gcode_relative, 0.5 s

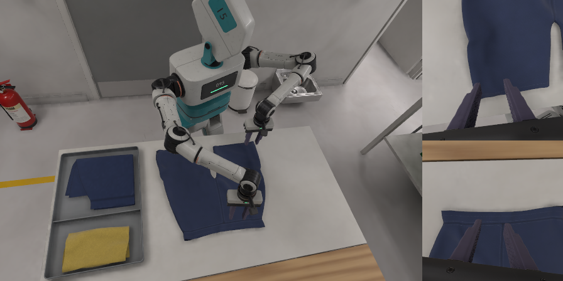R 643 -233 139, 14 -10 -98, -57 -83 0, 44. L 387 62 140, 0 0 -100, -44 -90 0, 44. Base. Camera 789 -612 1194, -40 39 -83, 57 81 11

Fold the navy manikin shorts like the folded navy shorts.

M100 (base) -3.3 0.0 2.3
